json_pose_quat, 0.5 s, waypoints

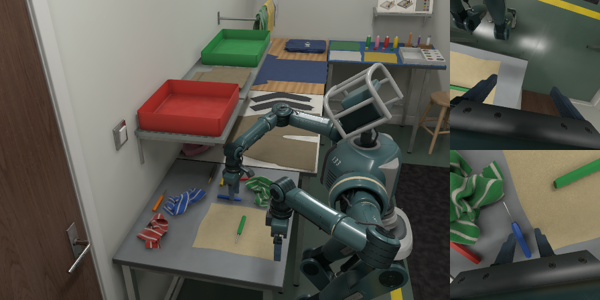R 510 -39 50, -1 1 -100, 20 98 0, 39. L 280 360 181, 0 0 -100, 0 100 0, 110. Base. Camera 207 1336 1095, 21 -84 -51, -97 -22 -3
{"right": {"position": [0.510, -0.039, 0.050], "rotation": [0.003, -0.103, -0.995, -0.002], "gripper": 0.039}, "left": {"position": [0.280, 0.360, 0.181], "rotation": [0.000, 0.000, -1.000, 0.000], "gripper": 0.110}, "base": [0.000, 0.000, 0.000]}

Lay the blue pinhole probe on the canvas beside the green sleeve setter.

{"right": {"position": [0.518, -0.058, 0.047], "rotation": [0.002, -0.009, -1.000, 0.000]}}
